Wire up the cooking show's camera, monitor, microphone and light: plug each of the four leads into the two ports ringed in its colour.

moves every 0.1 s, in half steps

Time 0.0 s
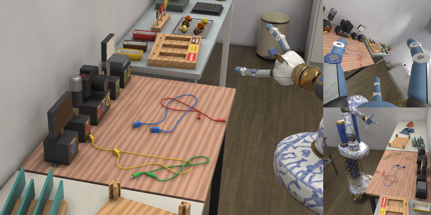C528 R572638594453507588583468547142t500418647i571541647m429541647e644590593

hold
hold
Re491500506
hold
Re490498508
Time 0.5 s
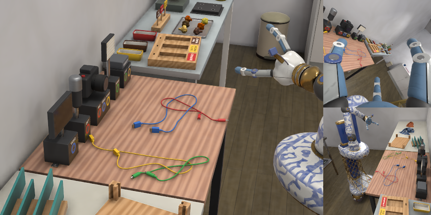C528 R572638594453507588583468547142t500418647i571541647m429541647e643590594

hold
Re490500508
hold
hold
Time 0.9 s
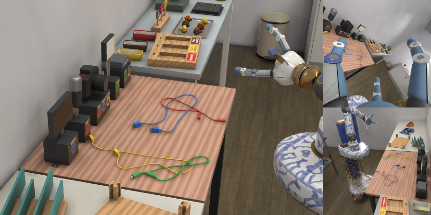C528 R572638594453507588582468547142t500418647i571541647m429541647e641590595

hold
hold
B501500504
B505499514
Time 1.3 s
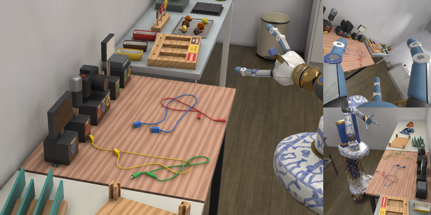C528 R572638593452507588582468547142t500418647i571541647m429541647e641590595

B510497528
B515496542
B519495554
B522495563
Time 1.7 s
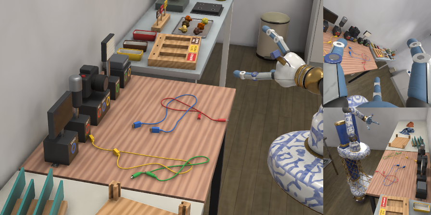C528 R569638589441507580575468558142t500418647i571541647m429541647e637590599

B524494570
B526494573
B526494573
B525494571
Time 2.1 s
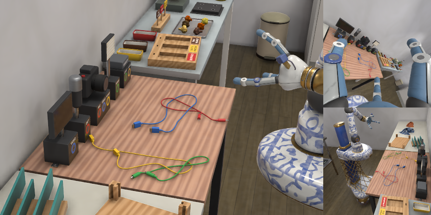C528 R565638580425507566561468573142t500418647i571541647m429541647e630590606

B523494566
B521495560
B517496549
B512497536
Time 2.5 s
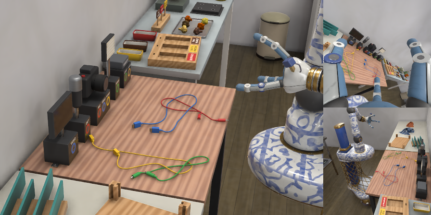C528 R563638573415507552548468582142t500418647i571541647m429541647e622590609

B508498523
hold
hold
hold
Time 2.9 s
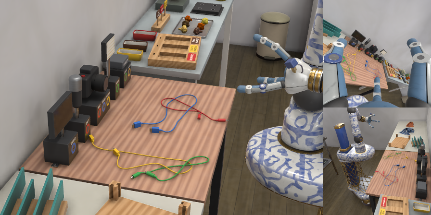C528 R563638572414507550546468583142t500418647i571541647m429541647e621590610

hold
hold
hold
R500508500e500508500
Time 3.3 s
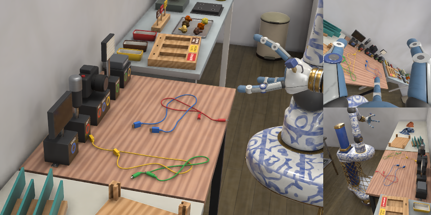C528 R563638572414507550546468583142t500418647i571541647m429541647e621590610

R500522500e500522500
R500534500e500536500
R500544500e498542499
R500554500e495542494
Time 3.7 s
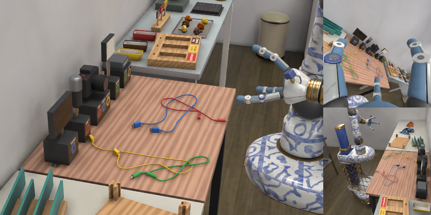C528 R563647572414507550546468583142t500418647i571541647m429541647e620596609

R500550500e496542495
R500542500e500542500
R499542502e502542501
R500540500e500540500
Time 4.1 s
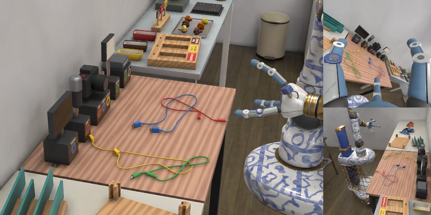C528 R563657572414507550546468583142t500418647i571541647m429541647e620606609

R500540500e500540500
R500538500e500540503
R500540500e502542501
R500540500e502542501
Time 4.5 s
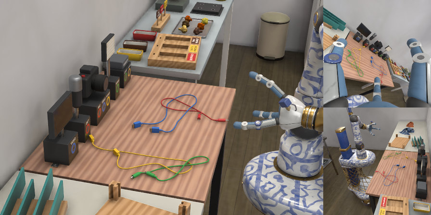C528 R563665572414507550546468583142t500418647i571541647m429541647e620614609

R500538500e500542503
R500530500e504540508
R500518500e507530507
Re504512505
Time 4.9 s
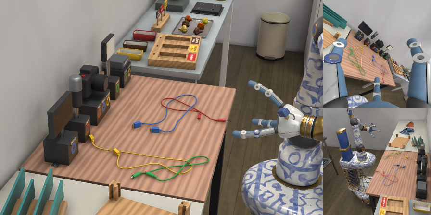C528 R563671572414507550546468583142t500418647i571541647m429541647e621623610

hold
hold
hold
hold
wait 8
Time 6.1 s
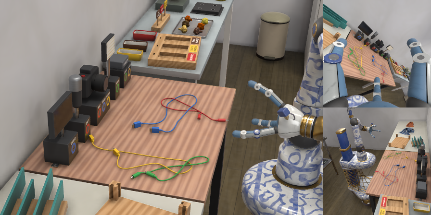C528 R563671572414507550546468583142t500418647i571541647m429541647e621623610

R463508486495496497500t500502500i498499500m502499500
R425516471491492491500t500508500i493496500m507496500
R402520465490488490500t500512500i490494500m510494500
R398518467489486492500t500511500i491495500m509495500
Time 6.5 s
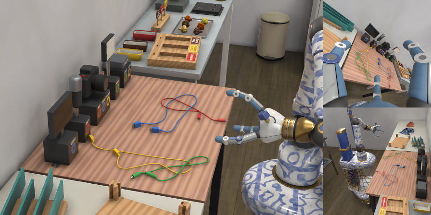C528 R547674566412515545539471587127t500428647i562536647m438536647e617623607

R393516471489484492500t500508500i491495500m509495500
R390514476490484493500t500506500i491495500m509495500
R388510485490484493500t500505500i491495500m509495500
R389508490492484494500t500505500i491495500m509495500
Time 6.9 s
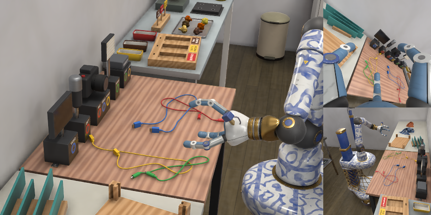C528 R524677562409523535529476593105t500437647i551530647m449530647e612623605

R388506499493482495500t500507500i491495500m509495500
R388506507496480495500t500508500i491494500m509494500
R391504516498482496500t500508499i490494499m510494499
R389504525501482496500t500508499i490494495m510494495
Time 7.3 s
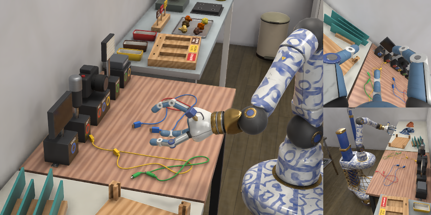C528 R500679563407527524518477596081t500446647i540523646m460523646e606624604

R393504534501480496500t500508500i490494491m510494491
R395506546503480495500t500508500i489494487m511494487
R402508556505482493500t500511495i490495490m510494490
R409510563505482493500t500512491i490495495m509495495
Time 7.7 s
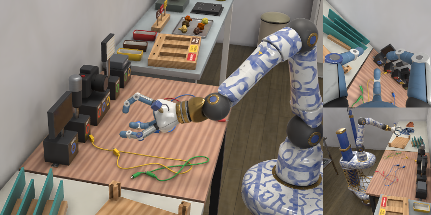C528 R478681573406531512504475597052t500459644i526515633m474515633e599625605

R418512574507482493500t500511488i491495498m509495498
R424518583510482490500t500512491i495497500m505497500
R435520592511484488500t500509495i496497500m505497500
R446524597511486488500t500507498i496498500m504498500
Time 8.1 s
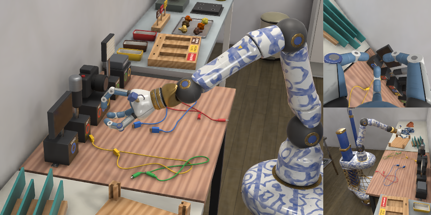C528 R462685591407538504491468594032t500473633i519511633m481511633e592627609

R459528600509486487500t500505500
R468530605510486485500t500504500i498499500
R483534608513488482500t500505500
R491536606511490481500t500503499i498498499m502499499
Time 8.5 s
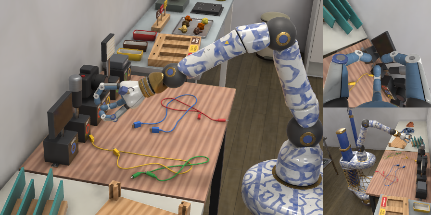C528 R457692613413548499478462590024t500478633i517510633m483510633e587628616

R501538606508490481500t500506497i492495495m508495495
R510540607508492481500t500501499i499499499m501499499
R518538603509494480500t500504498i496498497m505497497
R526542599508494479500t500500502i504503503m496503503e493508541
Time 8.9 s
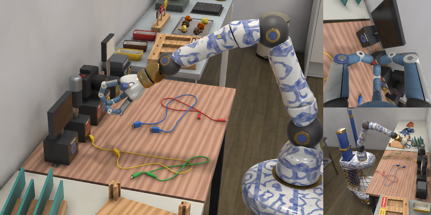C528 R460701636421561497467461586015t500482631i512507630m488507630e584630626

R532542596505494479500e496508544
R540544599505496479500
R543546592503496478500m498501501
R548546588503496478500i501500500
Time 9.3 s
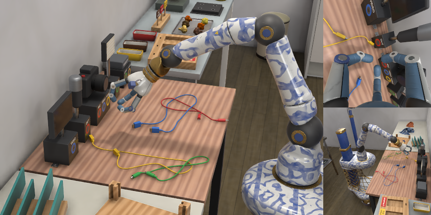C528 R469711656431573496458464583021t500481633i516510633m484510633e583632635

R553548584503498478500
R557550579503498478500
R559550576501498478500
R559550569499500480500
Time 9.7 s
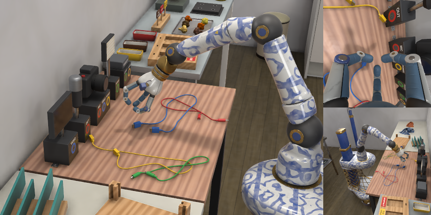C528 R482722673443582496451471582022t500481633i516509633m484510633e583635642

R551546556500500483500
R543538543500500486500
R535530534499500487500
R526524526500500490500
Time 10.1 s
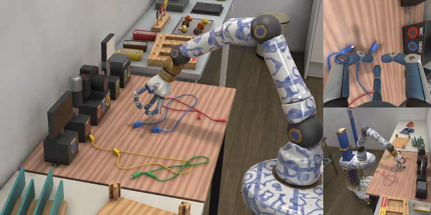C528 R491731682452588495448476582022t500481633i516509633m484510633e584637649

R515516513
R505504503
hold
hold
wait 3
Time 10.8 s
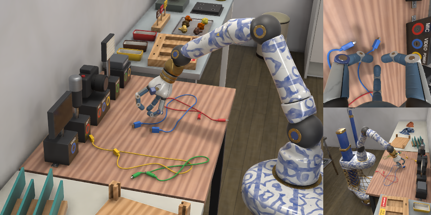C528 R492732683453588496448476582022t500481633i516509633m484510633e584638650

R490522498
R479542495501500498500
R479548492
R484538491500500500500
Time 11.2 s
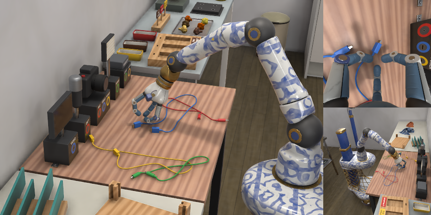C528 R489739682454589496448477582022t500481633i516509633m484510633e580641652

R489528492
R490522493
R495512497
Rt500499500
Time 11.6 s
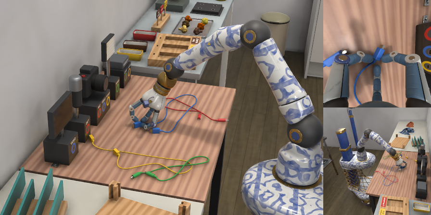C528 R487744681454589496448477582022t500482633i516509633m484510633e577643653

hold
Rt500499500
hold
hold
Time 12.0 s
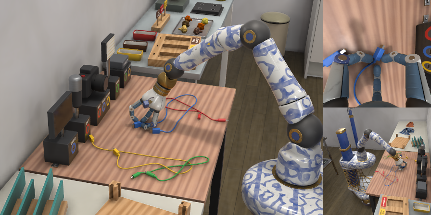C528 R487744681454589496448477582022t500481632i516509633m484510633e577643653

hold
R500500497
R500498497500498500500
hold
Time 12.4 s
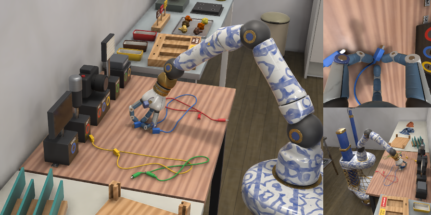C528 R487744680454589496448477582022t500481632i516509633m484510633e577643653

R500500500
hold
hold
hold
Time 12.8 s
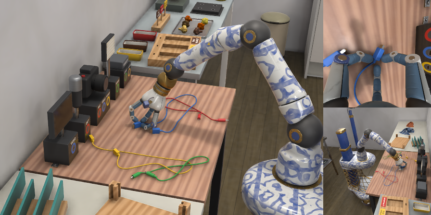C528 R487744680454589495447477582022t500481633i516509633m484510633e577643653

hold
R500498497
hold
hold
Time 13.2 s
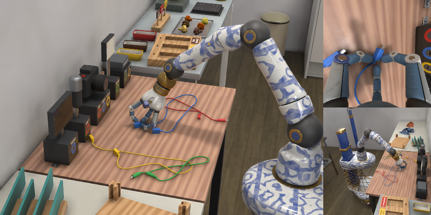C528 R487744680454589495447477582022t500481633i516509633m484510633e577643653

R500500500498500499500
hold
hold
R500482500
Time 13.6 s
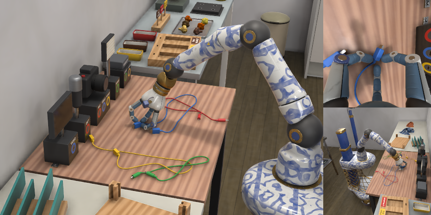C528 R487743680454589495447478582022t500481633i516509633m484510633e577643653

R503462500
R510448497
R519440494
R532440493
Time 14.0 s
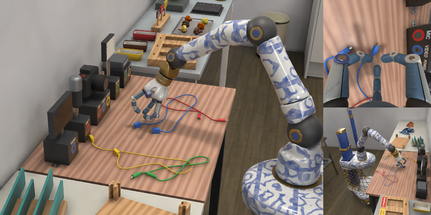C528 R489732679454589495447477582022t500481633i516509633m484510633e581639649

R539446490
R526466494
hold
R500500500
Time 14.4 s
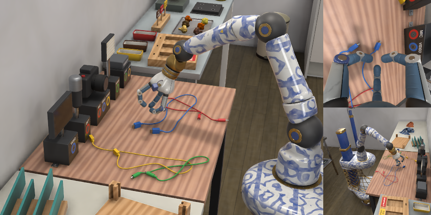C528 R494726678454589495447477582022t500481633i516509633m484510633e587634645

hold
hold
R497500500500502500500
R494500498495508504500
R488498496490516508500
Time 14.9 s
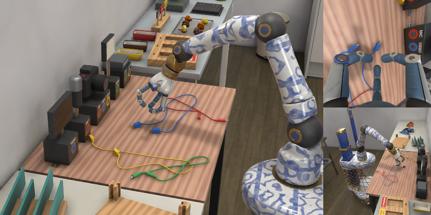C528 R493726678453588495449478583022t500481633i516509633m484510633e587634645

R482496497483526510500
R475496497476536513500
R473494500471546516500e495502497
R472492505467554519500e495500494
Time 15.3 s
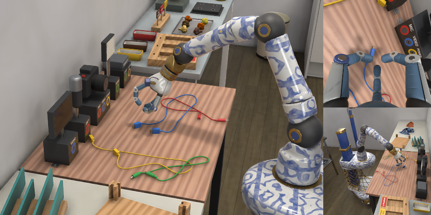C528 R488725678444583494475490596022t500481633i516509633m484510633e586635645

R469492513462564520500e495500497
R472494522456572521500e496502499
R479496534451582521500e497502498
R489500544448588522500e495502497
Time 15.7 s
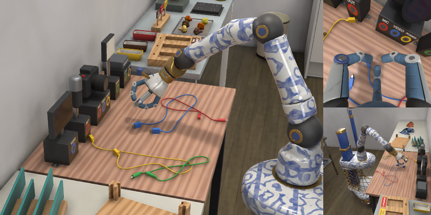C528 R482724683432573503527521594022t500481633i516509633m484510633e585635645

R499506553442596523500e494502498
R516514565439604523500e496502499
R533516575437612524500e495500497
R550516582436620526500e496500495
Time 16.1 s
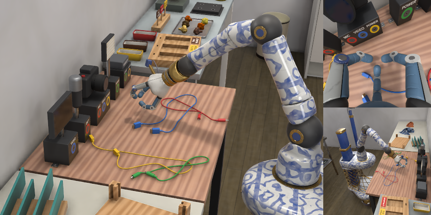C528 R485726697431567526572562532022t500481633i517509633m484510633e583635644

R558514580431626532500e496500495
R552506568424630542500e496500495
R541500549423632551500e495500497
R536502533418634557500e495500497
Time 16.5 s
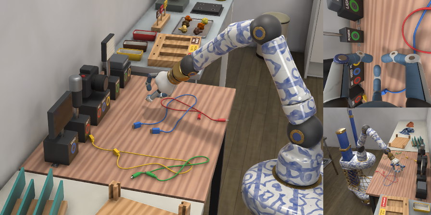C528 R497728712448571547532568434022t500481633i517509633m484510633e583635644

R531506515421630557500
R527512497418630557500
R521518478419626553500
R513518465419620548500
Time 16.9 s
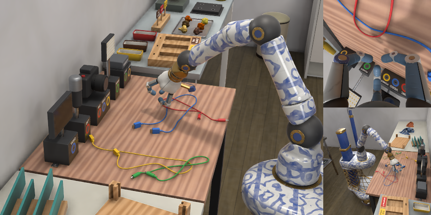C528 R503731712462581545435511425022t500481633i517509633m484510633e582636643

R502514455423612544500
R494510447425606540500e493502495
R484506442430594534500
R479498443433584529500
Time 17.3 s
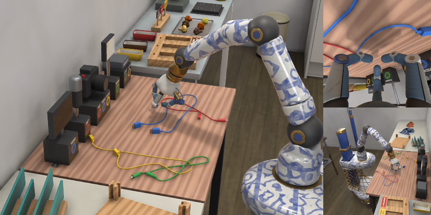C528 R502734700465590525407464501022t500481633i517509633m484510633e581636643

R475492446436578526500
R472488449442568520500
R473486454448556518500
R478484462456544513500e497500498
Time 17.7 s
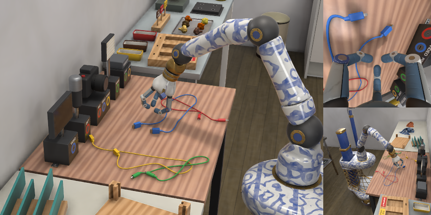C528 R496732688459591505430465562022t500481633i517509633m484510633e581636643

R479484471463536511500
R482488477475524507500
R491492489485514504500
R496496495493506503500
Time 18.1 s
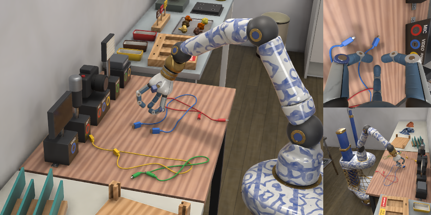C528 R493729683454589496446476581022t500481633i517509633m484510633e580636643

hold
R500500500500500500500
hold
hold
R496514499500498500500
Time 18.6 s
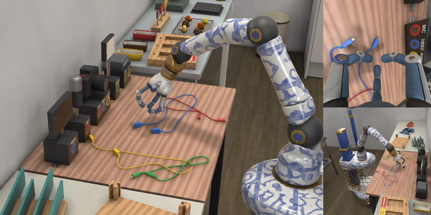C528 R492729683454588495447476581022t500481633i517509633m484510633e580636643

R488536496499496502500
R482548495499496502500
R482544495500496500500
R485538494
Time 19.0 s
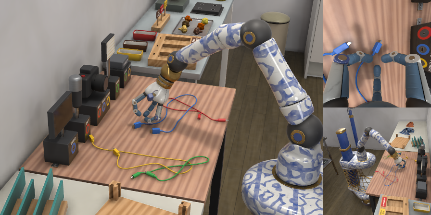C528 R489739682454588493445477580022t500481633i517509633m484510633e576640646

R489532492500498500500
R490524493
R492518494
R497510493500492500500
